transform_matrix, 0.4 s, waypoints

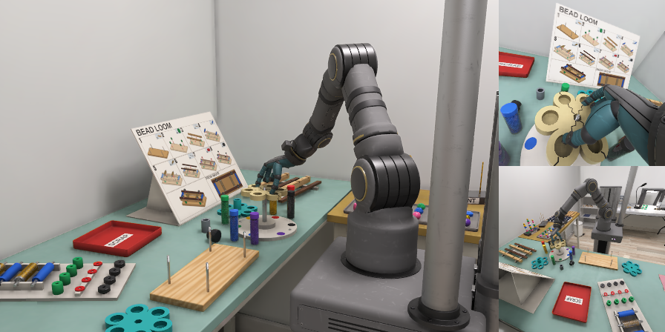R 442 -309 120, 23 39 -89, 86 -51 1, 38, tips 13 5 105, 12 74 106, 5 37 54. Base. Camera -102 894 501, 43 -87 -23, -90 -44 -1
matrix: 0.451 0.861 0.235 0.442 0.769 -0.508 0.387 -0.309 0.453 0.006 -0.892 0.120; gripper: 0.038; thumb: 0.013 0.005 0.105; index: 0.012 0.074 0.106; middle: 0.005 0.037 0.054
base: 0.000 0.000 0.000

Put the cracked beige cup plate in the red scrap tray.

matrix: 0.489 0.835 0.253 0.499 0.744 -0.551 0.379 -0.265 0.456 0.003 -0.890 0.151; gripper: 0.023; thumb: 0.014 0.025 0.103; index: 0.014 0.056 0.105; middle: 0.005 0.037 0.053
